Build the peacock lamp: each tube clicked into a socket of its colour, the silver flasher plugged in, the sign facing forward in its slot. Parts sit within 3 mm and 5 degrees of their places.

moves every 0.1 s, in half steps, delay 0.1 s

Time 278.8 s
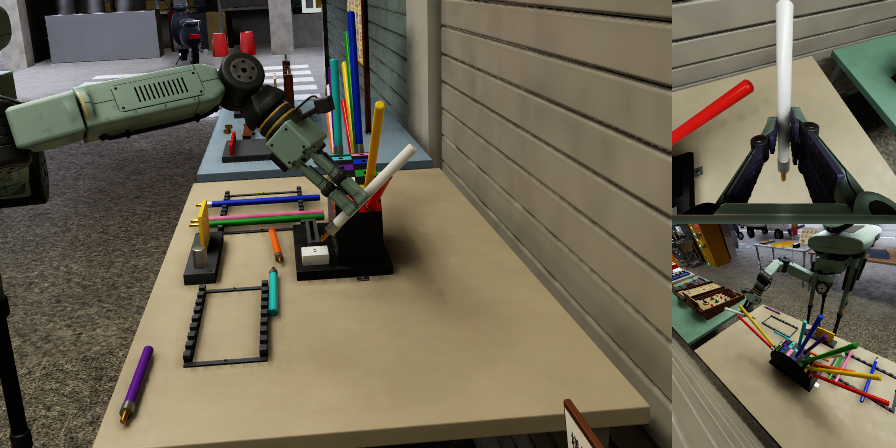C517 R503579540568570480473500404015e383547509

B468542500
B469540500
B471538500
B472536500
B475533500
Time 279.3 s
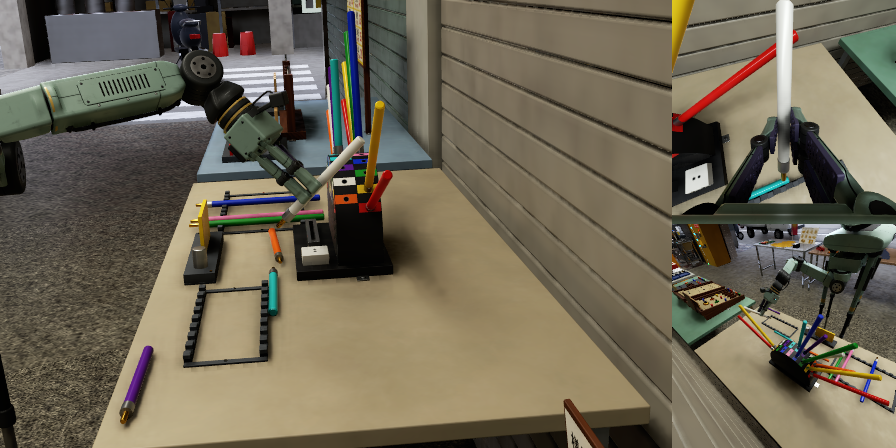C517 R485579559568570480473500404015e365547528

B478529500
B481524500
B484520501
B488515501
B492511500
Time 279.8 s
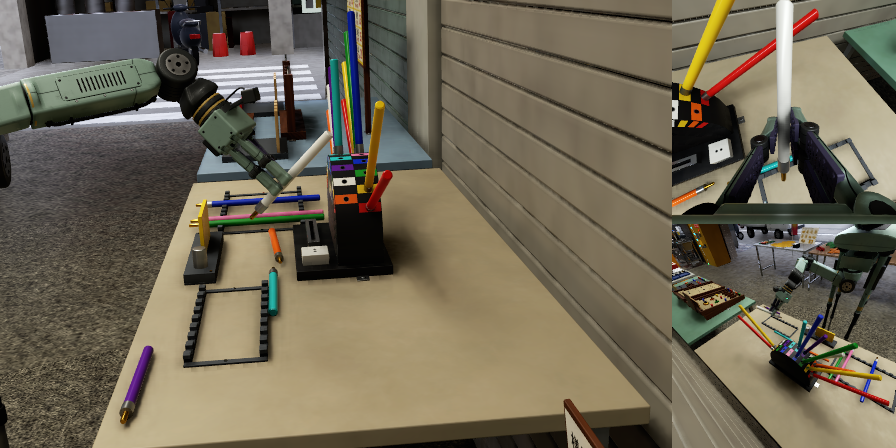C517 R473579572568570480473500404015e352547542

B495506500
hold
hold
hold
hold
